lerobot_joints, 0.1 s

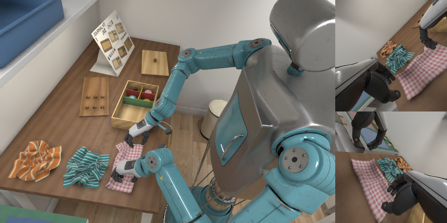R joints 61 30 -94 102 22 -59 70, 450 -61 77, 0 1 -100, 93 36 0, 30, tips 15 24 124, 21 69 125, 4 69 125. L joints 27 26 -48 109 9 -79 49, 455 122 100, 0 0 -100, -100 7 0, 29, tips 15 -25 124, 21 -69 125, 4 -69 125. Torso joints 401. Base. Camera 377 501 853, -4 -72 -70, -99 -8 14
{"right_j1.pos": 60.9, "right_j2.pos": 30.3, "right_j3.pos": -94.1, "right_j4.pos": 102.1, "right_j5.pos": 22.0, "right_j6.pos": -58.9, "right_j7.pos": 69.5, "right_grip.pos": 31, "right_thumb_x.pos": 15.1, "right_thumb_y.pos": 24.3, "right_thumb_z.pos": 124.1, "right_index_x.pos": 21.1, "right_index_y.pos": 69.1, "right_index_z.pos": 125.5, "right_middle_x.pos": 4.1, "right_middle_y.pos": 69.3, "right_middle_z.pos": 125.2, "left_j1.pos": 27.4, "left_j2.pos": 26.3, "left_j3.pos": -48.2, "left_j4.pos": 109.1, "left_j5.pos": 8.5, "left_j6.pos": -78.8, "left_j7.pos": 48.7, "left_grip.pos": 31, "left_thumb_x.pos": 14.8, "left_thumb_y.pos": -24.7, "left_thumb_z.pos": 124.5, "left_index_x.pos": 21.0, "left_index_y.pos": -69.1, "left_index_z.pos": 125.1, "left_middle_x.pos": 3.8, "left_middle_y.pos": -69.1, "left_middle_z.pos": 125.4, "t1.pos": 400.7, "forward.pos": 0.0, "left.pos": 0.0, "turn_left.pos": 0.0}

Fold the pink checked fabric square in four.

{"right_j1.pos": 58.8, "right_j2.pos": 30.2, "right_j3.pos": -92.5, "right_j4.pos": 104.1, "right_j5.pos": 18.5, "right_j6.pos": -65.9, "right_j7.pos": 76.0, "right_grip.pos": 31, "right_thumb_x.pos": 15.3, "right_thumb_y.pos": 24.1, "right_thumb_z.pos": 124.1, "right_index_x.pos": 21.0, "right_index_y.pos": 69.1, "right_index_z.pos": 124.7, "right_middle_x.pos": 4.1, "right_middle_y.pos": 69.3, "right_middle_z.pos": 124.9, "left_j1.pos": 26.7, "left_j2.pos": 25.3, "left_j3.pos": -48.7, "left_j4.pos": 108.5, "left_j5.pos": 6.8, "left_j6.pos": -79.0, "left_j7.pos": 49.9, "left_grip.pos": 31, "left_thumb_x.pos": 15.1, "left_thumb_y.pos": -24.9, "left_thumb_z.pos": 124.5, "left_index_x.pos": 21.0, "left_index_y.pos": -69.2, "left_index_z.pos": 125.1, "left_middle_x.pos": 3.8, "left_middle_y.pos": -69.2, "left_middle_z.pos": 125.3, "t1.pos": 400.5, "forward.pos": 0.0, "left.pos": 0.0, "turn_left.pos": 0.0}
